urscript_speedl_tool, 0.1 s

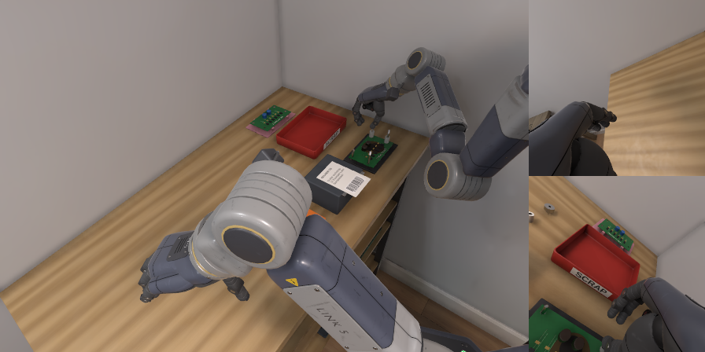R 255 616 808, -1 100 -1, -77 0 64, 22, tips 15 28 125, 24 65 125, 6 66 126, -10 40 66, -21 39 60. L -123 420 214, 0 100 0, 96 0 -28, 96, tips 15 12 123, 21 -106 124, 4 -106 125, -13 -107 122, -28 -104 102. Base. Camera 697, -6 71 70, 100 9 0

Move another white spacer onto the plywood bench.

speedl(in_tool([-0.086, -0.043, 0.002, 0.00, 0.00, 0.00]), a=5) # right
rq_move(195) # right
set_thumb([0.000, 0.000, 0.000]) # right
set_index([0.000, 0.000, 0.000]) # right
set_middle([0.000, 0.000, 0.000]) # right
set_ring([0.000, 0.000, 0.000]) # right
set_little([0.000, 0.000, 0.000]) # right
speedl(in_tool([0.004, 0.000, 0.000, 0.00, 0.00, 0.00]), a=5) # left
rq_move(0) # left
set_thumb([0.000, 0.000, 0.000]) # left
set_index([0.000, 0.000, 0.000]) # left
set_middle([0.000, 0.000, 0.000]) # left
set_ring([0.000, 0.000, 0.000]) # left
set_little([0.000, 0.000, 0.000]) # left
set_base([0.000, 0.000, 0.00])
